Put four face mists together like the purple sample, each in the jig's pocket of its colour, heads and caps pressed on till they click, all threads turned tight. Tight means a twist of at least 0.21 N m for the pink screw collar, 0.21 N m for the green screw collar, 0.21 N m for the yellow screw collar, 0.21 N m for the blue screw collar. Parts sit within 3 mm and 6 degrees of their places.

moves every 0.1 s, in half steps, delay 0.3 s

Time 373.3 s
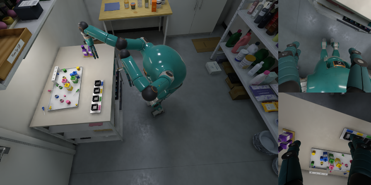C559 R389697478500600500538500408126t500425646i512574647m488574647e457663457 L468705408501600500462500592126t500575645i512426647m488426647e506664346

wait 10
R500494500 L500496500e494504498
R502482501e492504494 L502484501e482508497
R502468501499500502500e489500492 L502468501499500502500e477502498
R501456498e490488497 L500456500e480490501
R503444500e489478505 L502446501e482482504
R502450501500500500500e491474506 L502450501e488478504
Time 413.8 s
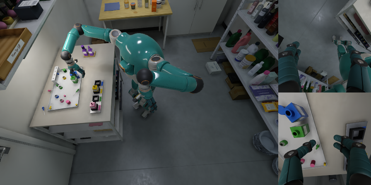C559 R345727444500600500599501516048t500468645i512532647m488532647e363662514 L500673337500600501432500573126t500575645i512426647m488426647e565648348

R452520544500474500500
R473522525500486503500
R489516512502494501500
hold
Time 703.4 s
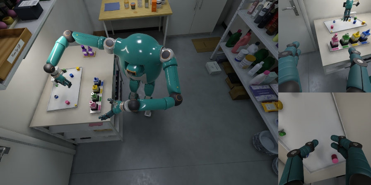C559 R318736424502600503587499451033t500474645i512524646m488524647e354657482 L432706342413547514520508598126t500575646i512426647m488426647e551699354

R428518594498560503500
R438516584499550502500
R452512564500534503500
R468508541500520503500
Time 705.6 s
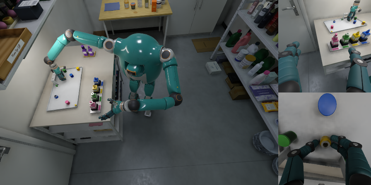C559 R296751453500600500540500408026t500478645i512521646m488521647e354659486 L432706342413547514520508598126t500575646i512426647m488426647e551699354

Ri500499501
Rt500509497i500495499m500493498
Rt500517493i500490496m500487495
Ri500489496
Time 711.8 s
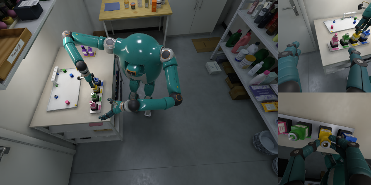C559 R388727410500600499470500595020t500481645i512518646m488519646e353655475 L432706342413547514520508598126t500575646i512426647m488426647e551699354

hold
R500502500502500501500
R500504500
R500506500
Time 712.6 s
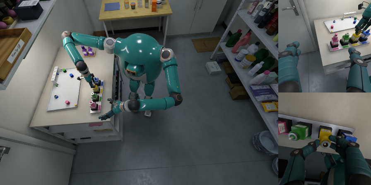C559 R388728410499600500470500595020t500481645i512518646m488519646e353656473 L432706342413547514520508598126t500575646i512426647m488426647e551699354

Rt500518493i500487495m500486495
hold
hold
hold
hold
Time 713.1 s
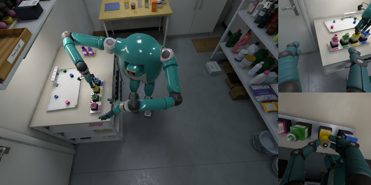C559 R388729410499600500470500595020t500481646i512518646m488518646e353656473 L432706342413547514520508598126t500575646i512426647m488426647e551699354

Rt500517493i500488496
R500500500498508499500t500521491i500485494m500483494
R500502500498524499500t500523489i500484493m500482493
R500502500500544500500
R498502499500562500500i500484494
R498502499500574500500
R498502499500582500500
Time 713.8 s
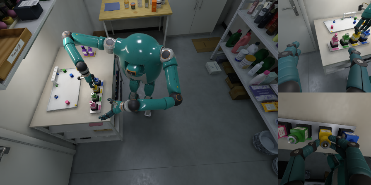C559 R388729410500600500488500599020t500481645i512517645m488518646e353656474 L432706342413547514520508598126t500575646i512426647m488426647e551699354

R500502500500586500500t500526488i500481493m500479492
R500502500500588500500t500529485i500479491m500477490
R499502502500588500500t500532483i500477490m500475489
R497502500500586500500
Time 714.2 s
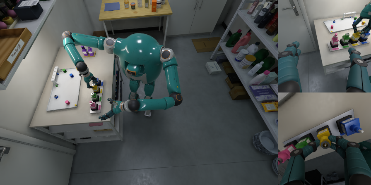C559 R388729410499600500546500589019t500481645i512517645m488518646e353656474 L432706342413547514520508598126t500575646i512426647m488426647e551699354

R497502500500588500500
R500502500500588500500t500528485i500479491m500477490
R500502500500588500500t500531483i500477490m500475489
R499502502500588500500
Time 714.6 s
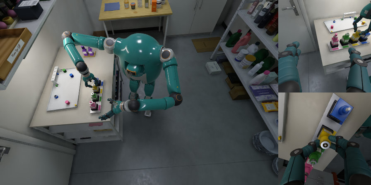C559 R388729410500600500591500542019t500482645i512517645m488518646e353656474 L432706342413547514520508598126t500575646i512426647m488426647e551699354

R499500502500586500500
R500502500500586500500
R500502500500588500500
R499502502500588500500t500528485i500479491m500477490
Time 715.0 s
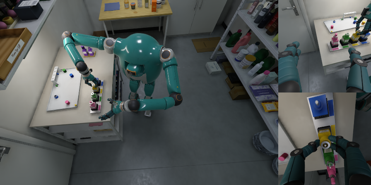C559 R388729410500600500596500470019t500482645i512517645m488518646e353656474 L432706342413547514520508598126t500575646i512426647m488426647e551699354

R499502502502588501500t500531483i500477490m500475489
R499502502503588500500
R500502500501588498500
R500500500500588500500
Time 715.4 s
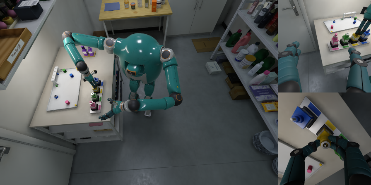C559 R388729410499600499564500423019t500482645i512517645m488518646e353657474 L432706342413547514520508598126t500575646i512426647m488426647e551699354

R500502500500588500500
R500502500501588498500t500528485i500479491m500477490
R500502500501588498500t500524489i500483494m500481493
R500502500503590500500t500527486i500480492m500478491
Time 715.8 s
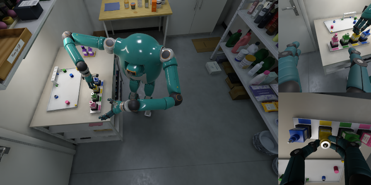C559 R388729410499600499503499400019t500482645i512517645m488518646e353657475 L432706342413547514520508598126t500575646i512426647m488426647e551699354

R500502500503588500500t500530484i500478491m500476490
R500502500500586500500t500531483i500476490m500474489
R500502500500588500500
R500502500501588498500
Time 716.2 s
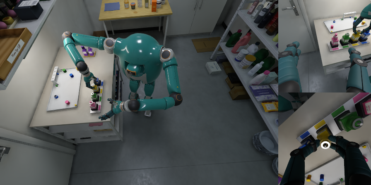C559 R388729410499600500435500424019t500482645i512517645m488518646e353657474 L432706342413547514520508598126t500575646i512426647m488426647e551699354

R500502500501588498500
R500502500501586498500
R500502500500588500500
R500502500500588500500
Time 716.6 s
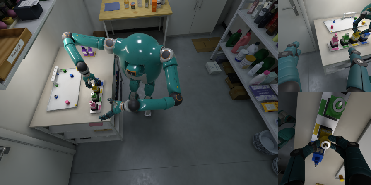C559 R388729410499600500402499480019t500482645i512517645m488518646e353658474 L432706342413547514520508598126t500575646i512426647m488426647e551699354

R500502500501588498500
R500502500501586498500
R500500500500578500500
R500500500500548500500
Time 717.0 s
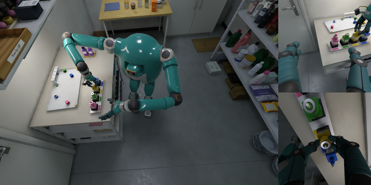C559 R388729410499600500411500545019t500482645i512517645m488518646e352658474 L432706342413547514520508598126t500575646i512426647m488426647e551699354

Rt500528485i500479491m500477490
Rt500523489i500483494m500481493
Rt500522490i500484494
R500500500500498500500t500516493i500488496m500487495
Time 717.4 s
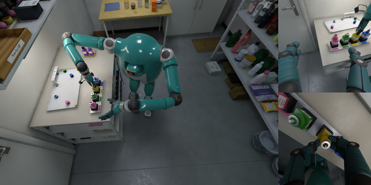C559 R388729410499600500427499568019t500482645i512517645m488518646e352658474 L432706342413547514520508598126t500575646i512426647m488426647e551699354

R500500500500492500500t500505498i500496499m500496499
R501500498498480499500t500499500i500501500m500501500
R501500498498460499500t500498500i500502500m500502500
R502500501500440500500t500498500i500503500m500503500
R500500503500418500500t500496500i500504500m500504500
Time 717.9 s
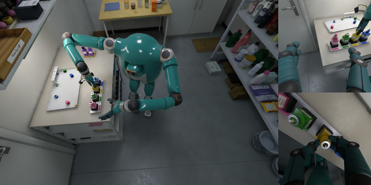C559 R388729410499600500422500563022t500480645i512518646m488519646e352658474 L432706342413547514520508598126t500575646i512426647m488426647e551699354

R499500502500402500500t500495499i500505500m500505500
R500500500499396502500
R500500500499396502500t500498500m500502500
R499500502500396500500
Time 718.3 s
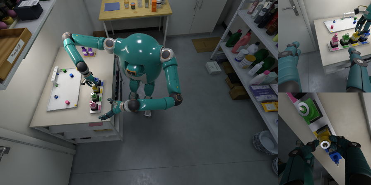C559 R388729410500600500402500519029t500476646i512522646m488523646e352658474 L432706342413547514520508598126t500575646i512426647m488426647e551699354

R499500502500396500500
R499500502500394500500
R500500500500392500500
R500500500500394500500i500500501e503494500
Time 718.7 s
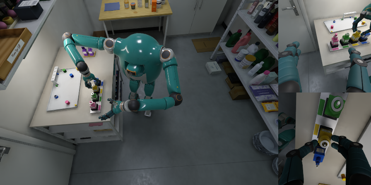C559 R388729410499600500423499437035t500473645i512525646m488525646e352659474 L432706342413547514520508598126t500575646i512426647m488426647e551699354

R500500500500394500500
R498498499498394499500
R497502500500396500500
R497500500499394502500
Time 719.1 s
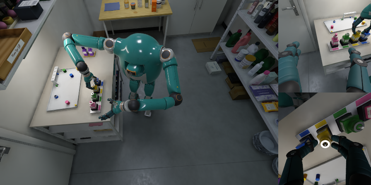C559 R388729410499600500482500402035t500473645i512525647m488525646e352658474 L432706342413547514520508598126t500575646i512426647m488426647e551699354

R500500500499394502500
R500500500500394500500
R498500499500394500500
R500500497500394500500
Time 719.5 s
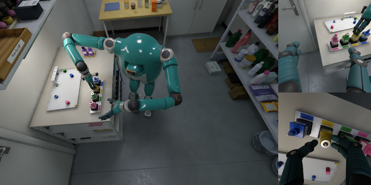C559 R388729410499600500557500418035t500473645i512525647m488525646e352659475 L432706342413547514520508598126t500575646i512426647m488426647e551699354

R501500498499394502500
R500500500499394502500
R500500500500394500500e502496501
R501500498500394500500
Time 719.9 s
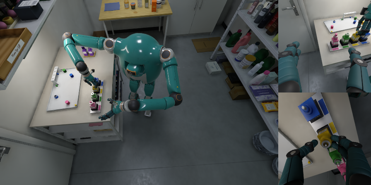C559 R388729410499600500600501493035t500473645i512525647m488525646e352659474 L432706342413547514520508598126t500575646i512426647m488426647e551699354

R500500497500394500500
R501500498500394500500
R500500500500394500500
R502500501497396500500
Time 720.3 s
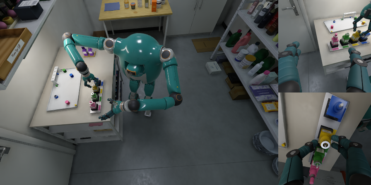C559 R388729410499600500581501559035t500473645i512525647m488525646e352659474 L432706342413547514520508598126t500575646i512426647m488426647e551699354

R503500500497394500500
R503500500499394502500e502496501
R500500500500406500500
R500500500500444500500
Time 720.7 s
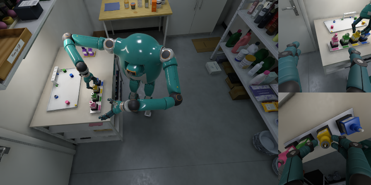C559 R388729410500600499505501600035t500473645i512525647m488525646e352660474 L432706342413547514520508598126t500575646i512426647m488426647e551699354

hold
hold
R500500500500502500500i500498500m500499500
R500500500500516500500t500505500i500494500m500495500
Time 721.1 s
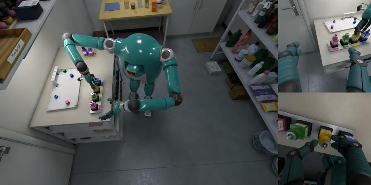C559 R388729410500600500461500592035t500473645i512525647m488525646e352659474 L432706342413547514520508598126t500575646i512426647m488426647e551699354

R500500500500532500500
R498500499500552500500t500505500i500494500m500495500
R498500499500568500500t500505500i500494500m500495500
R500500500501584498500t500502500i500494500m500495500
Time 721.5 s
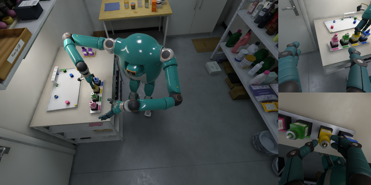C559 R388729410500600500472500596028t500477645i512521647m488522646e352659474 L432706342413547514520508598126t500575646i512426647m488426647e551699354

R500500500501596498500t500505498i500495498m500496498
R497502500500604500500t500518492i500486494m500486494
R498502499500604500500t500525489i500482492m500482493
R500500500501604498500i500484493
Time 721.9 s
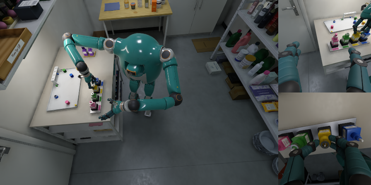C559 R388729410500600500533500595023t500478646i512517647m488520647e352659474 L432706342413547514520508598126t500575646i512426647m488426647e551699354

R499500502501602498500m500482493e504494498
R499500502500602500500t500522490i500484493m500481493
R500500500500604500500
R499500502501604498500
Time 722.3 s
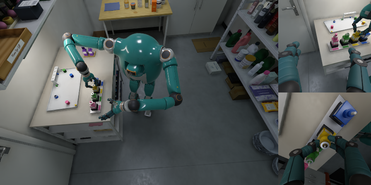C559 R388729410500600500585500553020t500481645i512516646m488519646e352659474 L432706342413547514520508598126t500575646i512426647m488426647e551699354

R499500502501604498500
R500500500503604500500
R502500501502602501500
R502500501500604500500
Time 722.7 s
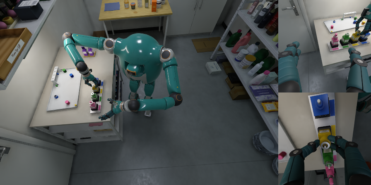C559 R387729410500600499595500469020t500481645i512516646m488519646e352659475 L432706342413547514520508598126t500575646i512426647m488426647e551699354

R499500502500604500500
R500500500501604498500
R500500500501602498500e503492500
R502500501500604500500
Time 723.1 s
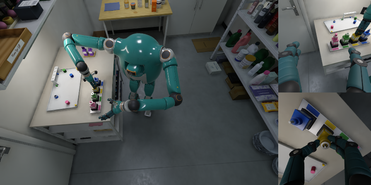C559 R388729410499600500546500411020t500481645i512516646m488519646e352659474 L432706342413547514520508598126t500575646i512426647m488426647e551699354

R502500501500604500500
R501502498500604500500
R501502498501604498500
R500500500501604498500
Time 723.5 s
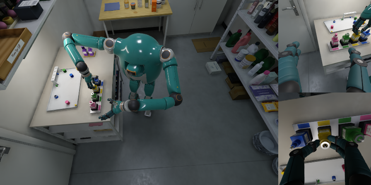C559 R388730410499600500480500402020t500481645i512516646m488519646e352658474 L432706342413547514520508598126t500575646i512426647m488426647e551699354

R500500500500602500500
R500500500500604500500
R500502500501602498500
R501502498501604498500
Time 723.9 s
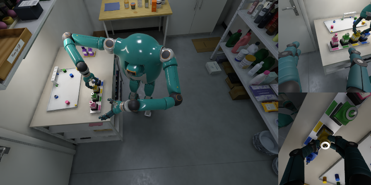C559 R388730410500600500417500445020t500481645i512516646m488519646e352659474 L432706342413547514520508598126t500575646i512426647m488426647e551699354

R501500498502604501500
R498500499502602501500t500523489i500483493m500479492
R498500499500596500500
R500500500500560500500
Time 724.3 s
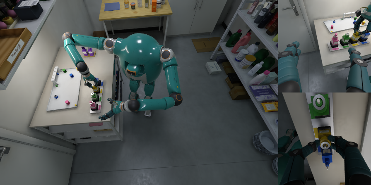C559 R388730410500600500402500519020t500481645i512516646m488519646e352659473 L432706342413547514520508598126t500575646i512426647m488426647e551699354

R500500500500522500500
hold
hold
R500500500500492500500t500518493i500487495m500484494
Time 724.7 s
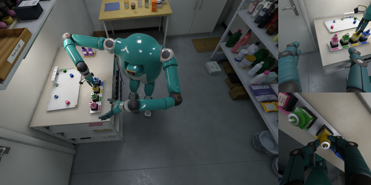C559 R388730410499600500427499568019t500481645i512516646m488519646e352659473 L432706342413547514520508598126t500575646i512426647m488426647e551699354

R500500500500480500500t500506498i500495499m500494499e502494501
R500500500500462500500t500499500i500501500m500501500
R502500501500442500500t500498500i500502500m500502500
R502500501500418500500t500498500i500503500m500503500
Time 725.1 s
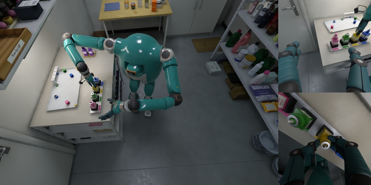C559 R388730410500600500423500563021t500480645i512516646m488519646e352659473 L432706342413547514520508598126t500575646i512426647m488426647e551699354

R500500503499404502500t500497500i500503500m500504500
R499500502499396502500t500495500i500507500
R499500502500394500500m500503500
R500500500500396500500t500498500
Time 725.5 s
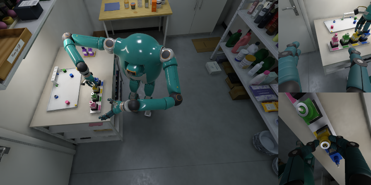C559 R388730410499600500401499511027t500477645i512520647m488523647e352659474 L432706342413547514520508598126t500575646i512426647m488426647e551699354

R500500500498396499500
R499500502500394500500e501494506
R499500502499394502500
R500500500500394500500
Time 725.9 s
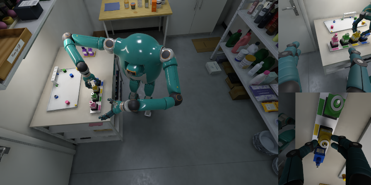C559 R388730410500600500422500438035t500473645i512525647m488525647e352659474 L432706342413547514520508598126t500575646i512426647m488426647e551699354

R497500500500394500500
R497500500500394500500
R498500499499394502500
R500500500499396502500
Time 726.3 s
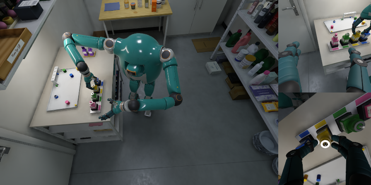C559 R388730410500600500480500402035t500473645i512526647m488525647e352659474 L432706342413547514520508598126t500575646i512426647m488426647e551699354

R500500500500394500500
R498500499500394500500
R498500499500394500500e502496497
R498500499500394500500
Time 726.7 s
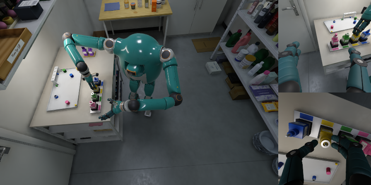C559 R388730410499600500556500417035t500473645i512526647m488525647e352659474 L432706342413547514520508598126t500575646i512426647m488426647e551699354

R501500498499396502500
R501502498499394502500
R501500498500394500500
R500500500500394500500
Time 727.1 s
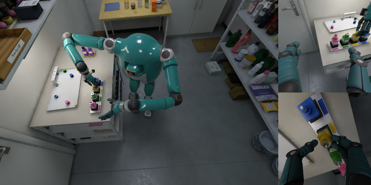C559 R387730410499600500600501492035t500473645i512526647m488525647e352659474 L432706342413547514520508598126t500575646i512426647m488426647e551699354

R500500500500394500500
R501500498500396500500
R501500498497396500500e503498500
R501500498497394500500
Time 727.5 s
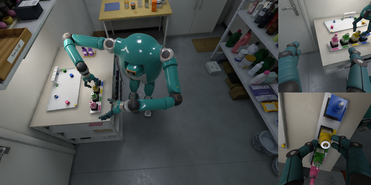C559 R387730410499600500576500565035t500473645i512526647m488525647e352660474 L432706342413547514520508598126t500575646i512426647m488426647e551699354

R502498501500394500500
R502498501500394500500
R500500500499402502500
R500500500499440502500
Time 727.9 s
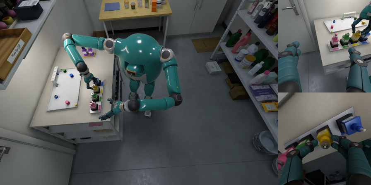C559 R388730410500600500507500600035t500473645i512526647m488525647e352660474 L432706342413547514520508598126t500575646i512426647m488426647e551699354

R500500500500478500500
hold
hold
R501500498500516500500t500503500i500495500m500496500
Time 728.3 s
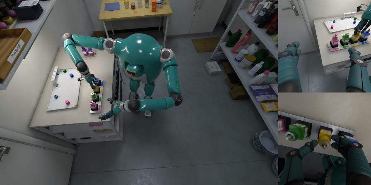C559 R388730410499600500460500592035t500473645i512526647m488525647e352660474 L432706342413547514520508598126t500575646i512426647m488426647e551699354

R502502497500534500500t500504500m500495500
R501500498500554500500t500504500i500495500m500495500e502496497
R500500500500568500500t500504500i500495500m500495500
R500500500500584500500t500504500i500495500m500495500
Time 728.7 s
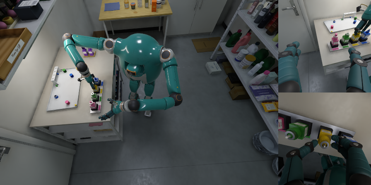C559 R388730409499600500472500596030t500476645i512522647m488523647e352660473 L432706342413547514520508598126t500575646i512426647m488426647e551699354

R500504500501596498500t500504501i500495500m500499500
R498500499501602498500t500505498i500495498m500495498
R500500500501604498500t500518492i500486494m500485494
R499500502500604500500t500528485i500478490m500476490
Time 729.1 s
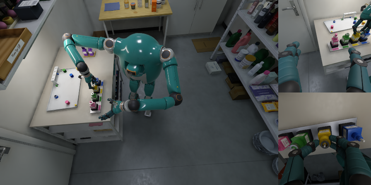C559 R388730409499600500523500597024t500479645i512519647m488520647e352660473 L432706342413547514520508598126t500575646i512426647m488426647e551699354

R499500502500604500500t500530483i500476489m500475489
R500500500500606500500t500528486i500477490m500476490e500494500
R500500500500604500500t500522490i500481492m500481492
R500500500500602500500t500521491i500482493m500481493
